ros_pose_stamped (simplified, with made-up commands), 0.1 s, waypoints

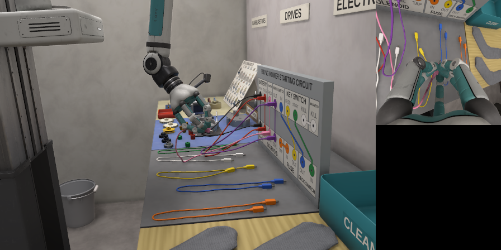R 472 13 159, 53 -38 -76, -75 -62 -21, 6, tips 0 -10 142, 7 -2 141, 5 8 141, -4 13 143, -11 -8 143. Base. Camera 375 -941 416, 4 97 -25, 100 -6 -6
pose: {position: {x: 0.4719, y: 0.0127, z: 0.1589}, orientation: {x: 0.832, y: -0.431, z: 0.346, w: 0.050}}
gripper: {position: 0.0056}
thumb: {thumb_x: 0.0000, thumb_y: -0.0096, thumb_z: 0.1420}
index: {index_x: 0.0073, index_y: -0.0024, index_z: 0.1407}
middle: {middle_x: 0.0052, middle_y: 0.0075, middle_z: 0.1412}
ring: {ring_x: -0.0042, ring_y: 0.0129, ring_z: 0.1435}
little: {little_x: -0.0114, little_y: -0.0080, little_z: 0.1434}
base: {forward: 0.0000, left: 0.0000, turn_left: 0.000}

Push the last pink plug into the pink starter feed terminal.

pose: {position: {x: 0.4686, y: 0.0785, z: 0.1825}, orientation: {x: 0.858, y: -0.369, z: 0.355, w: 0.026}}
gripper: {position: 0.0000}
thumb: {thumb_x: 0.0000, thumb_y: -0.0015, thumb_z: 0.1369}
index: {index_x: -0.0048, index_y: 0.0016, index_z: 0.1326}
middle: {middle_x: -0.0028, middle_y: -0.0039, middle_z: 0.1322}
ring: {ring_x: 0.0013, ring_y: -0.0056, ring_z: 0.1314}
little: {little_x: 0.0041, little_y: 0.0049, little_z: 0.1314}
base: {forward: -0.0005, left: -0.0003, turn_left: 0.000}
